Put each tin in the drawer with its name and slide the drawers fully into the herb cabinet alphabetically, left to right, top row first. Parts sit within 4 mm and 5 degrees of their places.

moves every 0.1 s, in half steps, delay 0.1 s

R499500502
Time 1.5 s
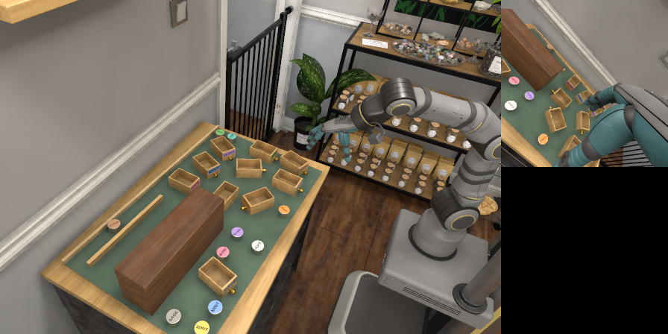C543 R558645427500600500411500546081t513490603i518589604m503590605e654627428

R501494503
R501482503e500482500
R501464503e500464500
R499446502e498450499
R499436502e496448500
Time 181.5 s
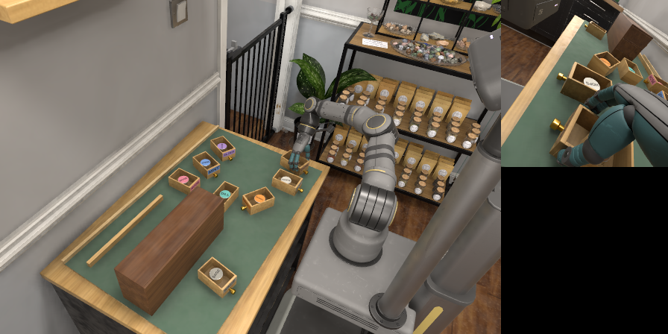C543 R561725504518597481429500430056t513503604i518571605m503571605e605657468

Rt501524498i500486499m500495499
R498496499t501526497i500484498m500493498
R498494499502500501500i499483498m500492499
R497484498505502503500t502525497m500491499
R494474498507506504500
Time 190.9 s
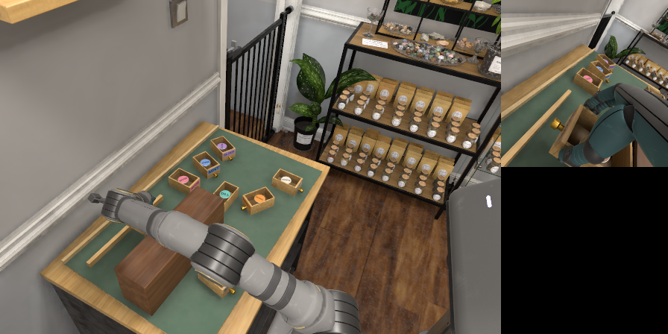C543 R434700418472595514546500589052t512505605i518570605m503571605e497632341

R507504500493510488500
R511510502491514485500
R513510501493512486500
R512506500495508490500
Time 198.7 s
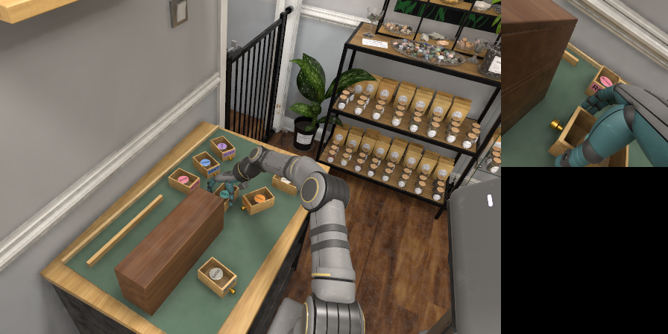C543 R489724456487597478413500549070t512498605i518581605m503581605e550646392

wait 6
R498500499
hold
hold
Rt500505500i500495500m500495500
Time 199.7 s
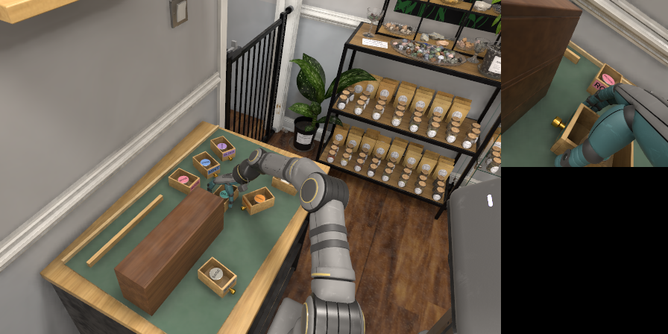C543 R489725456487597478413500549070t512498605i518581605m503581605e550647392

hold
Ri500495500
Rt500504500i500495500m500495500
Rt500504500i500495500m500495500
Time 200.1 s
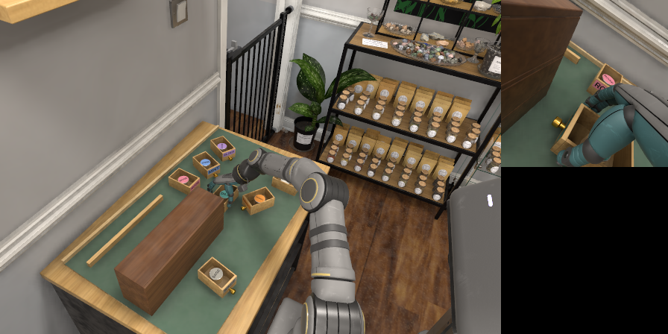C543 R489725456487597478413500549059t513503605i518575605m503575606e550647392

Rt500504500i500495500m500495500
Rt500499500i500499500m500500499
Rt500508500i499495500m500498499
Rt501518499i499490500m500495499
Rt502525497i499485499m500492499
R498498499501500498500
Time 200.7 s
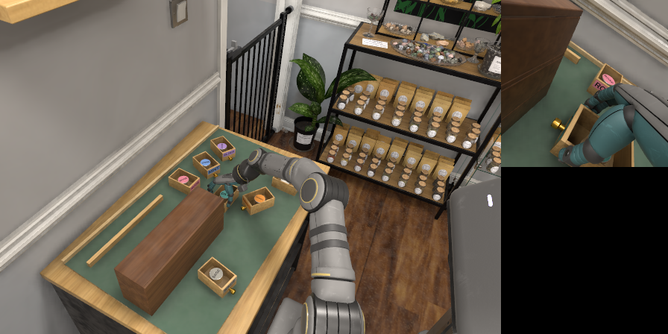C543 R489725456487597478413500549053t513506605i518572605m503573605e550647392

R498494499502500497500t501524496i500483498m500490499
R497480498505502496500
R497458498507502497500
R492428495507504497500t501524497
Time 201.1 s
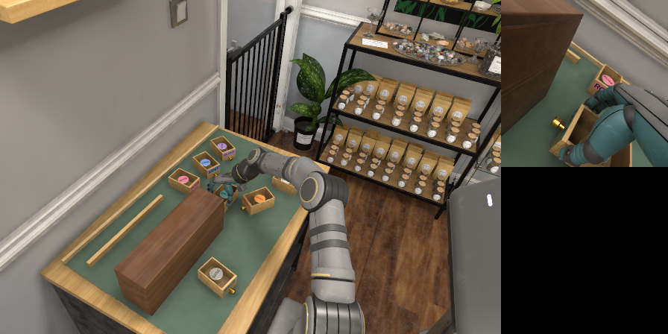C543 R488722455489597480413500550052t513507604i518571605m503572605e549644391

R488400492504508498500
R483378486501510498500
R479368484500514500500
R474372478500516500500
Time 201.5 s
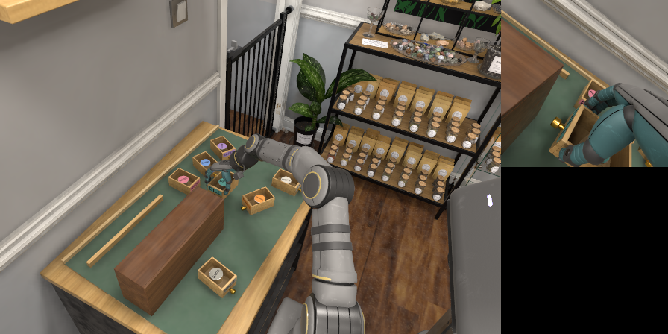C543 R486703454489598483416500555052t513506605i518571605m503572605e548632384

R464384472500524500500
R452408464500530500500
R439438454500538500500
R432466447498544499500
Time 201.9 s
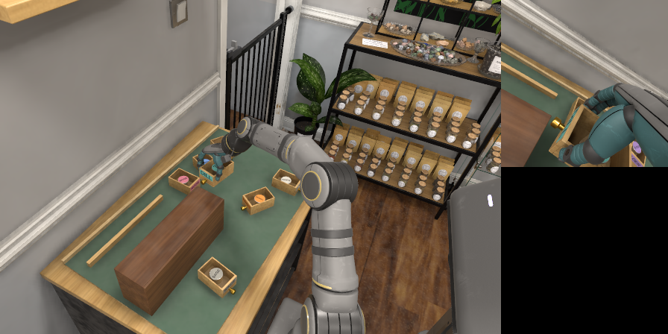C543 R480687449486598484425500566052t512506605i518571605m503572605e545623376

R427486443498548499500
R425494442500548500500
R425498442500548500500
R425498442500548500500
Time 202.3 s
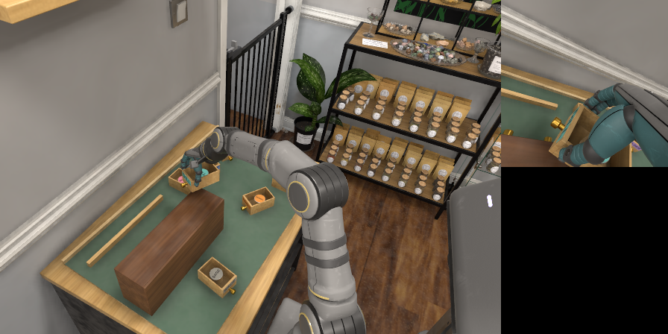C543 R467685440483598488446501584052t512506605i518571605m503572605e536616365

R425498442500550500500
R424498441500550500500
R424498441502550501500
R424498441502548501500
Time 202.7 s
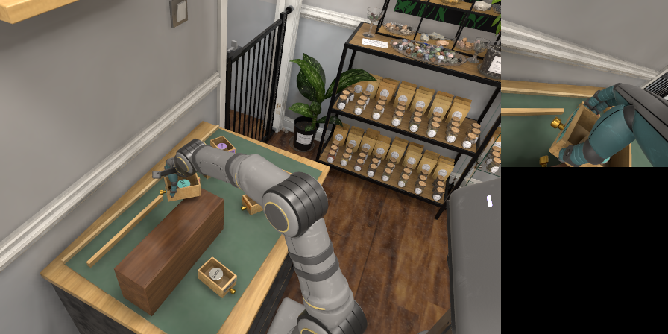C543 R453685429480598494476501597052t512506605i518571605m503572605e523614353

R424498441502548501500
R422498440502550501500e437530469
R422498440500550500500e434538474
R423502443500550500500e430550479
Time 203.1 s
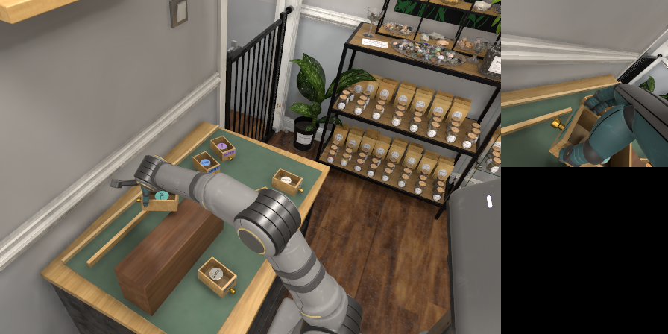C543 R439684419479598501505500600052t512506605i518571605m503572605e511619347

R424506444500548500500
R430524445500546500500
R437548450500542500500
R451570459499534502500
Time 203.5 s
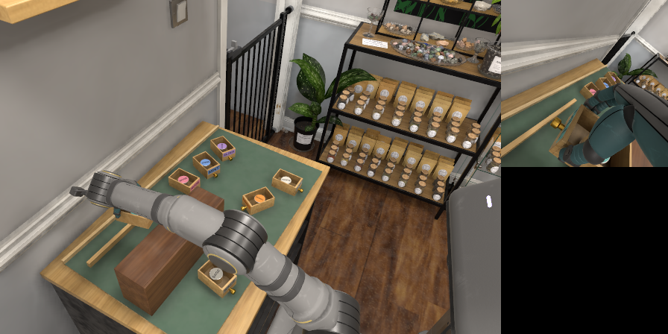C543 R428687411480598506530500595052t512506605i518571605m503572605e502627344

R466584471500522500500
R485576483499512502500
R498556489500506500500
R503532495
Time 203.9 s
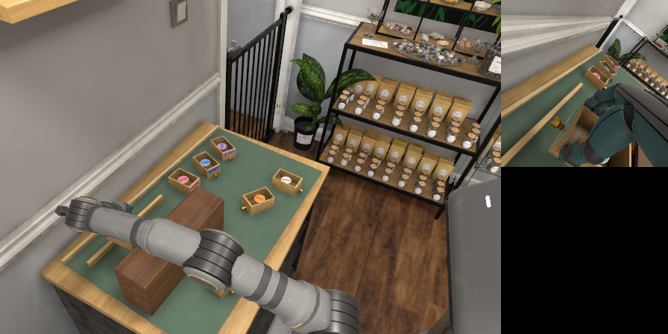C543 R422700406481598509543500591052t512506605i518571605m503572605e493640344

hold
hold
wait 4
R501498503
hold
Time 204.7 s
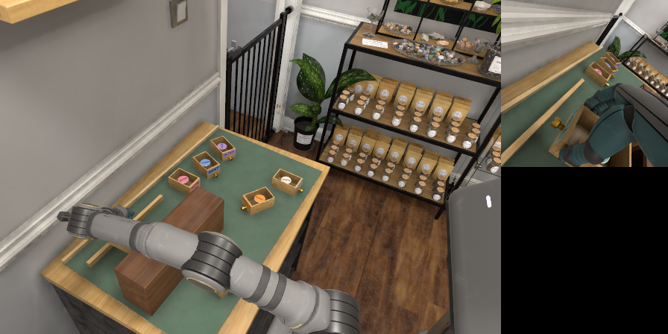C543 R423703405481598509543500590052t512506605i518571605m503572605e492641343

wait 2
R508490498503502509500
R515484495508502517500
R519484493508502517500
R517490492
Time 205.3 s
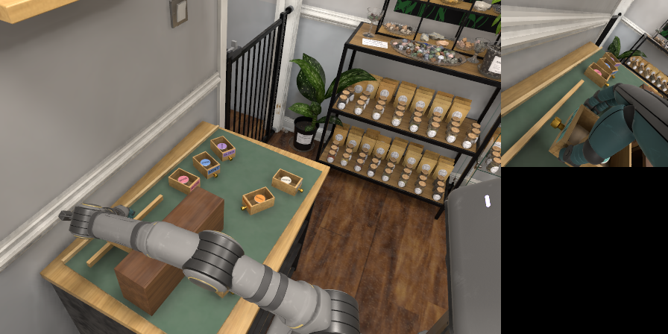C543 R423702405477597511544500590052t512506605i518571605m503572605e494637342

R513498494
R510498495
R504494493
R502492494498502499500
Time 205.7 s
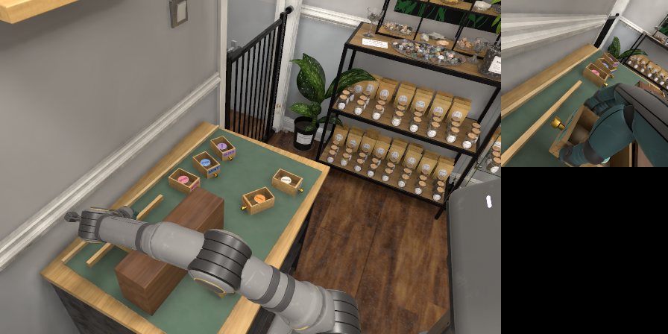C543 R426701404473595513544500590052t512506605i518571605m503572605e496633339

R502496497497506493500
R507504500493510488500
R512510503493512486500
R513510501493512486500
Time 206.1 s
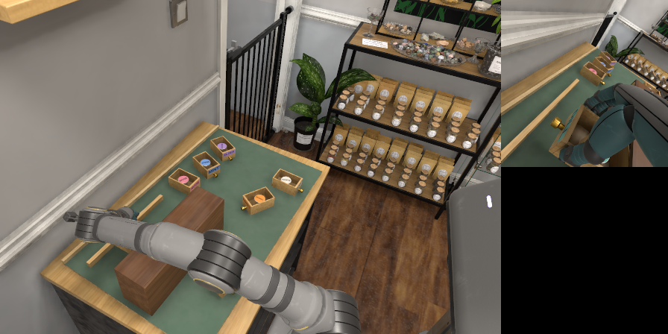C543 R427701403477597512547500588052t512506605i518571605m503572605e495635340

R511506502
hold
hold
hold
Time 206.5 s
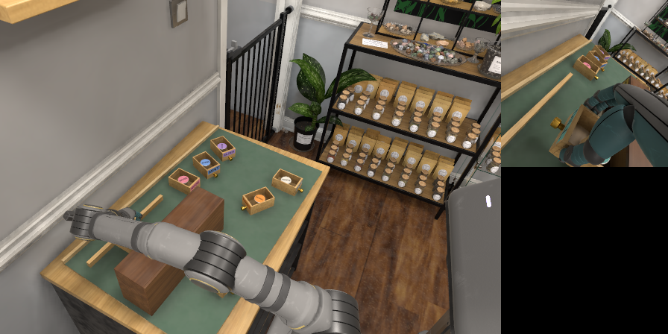C543 R428702403483598510551500586052t512506605i518571605m503572605e494637341

R508500498t503525497m500492499
R516502494
R533500486
R543500478
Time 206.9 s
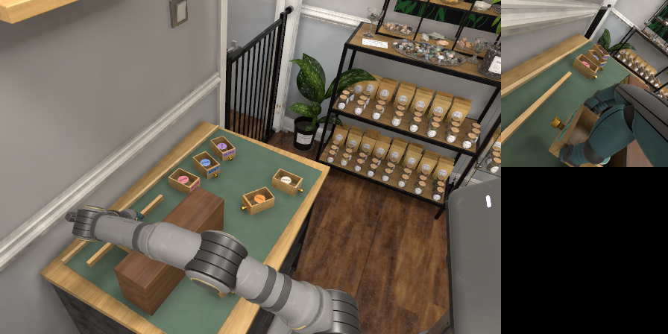C543 R430702402483598510551500586052t513506605i518571605m503572605e494636340

R546500477
R538500482
R524500489
hold
